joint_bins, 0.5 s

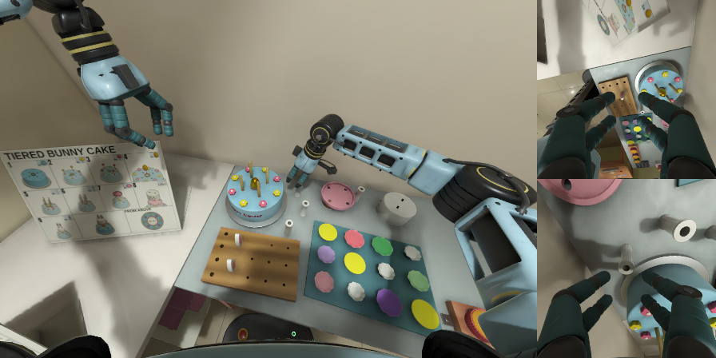R joints 78 35 -83 85 -97 74 79, 559 -107 101, 14 23 -96, -87 50 0, 40, tips 19 -28 131, 19 28 131, -19 28 131, -19 -28 131. L joints 145 47 -126 92 -46 96 10, 443 232 362, -8 -16 -98, 89 -46 0, 29, tips 19 23 131, 19 -22 131, -19 -22 131, -19 23 131. Torso joints 681. Base. Camera 132 -1 579, 66 -1 -75, -1 -100 0

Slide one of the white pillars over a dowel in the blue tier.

121 126 125 123 124 120 125 68 128 132 128 128 124 128 128 124 128 128 132 128 128 128 128 128 128 128 128 67 128 128 128 128 128 128 128 128 128 128 128 128 128 128 128 128
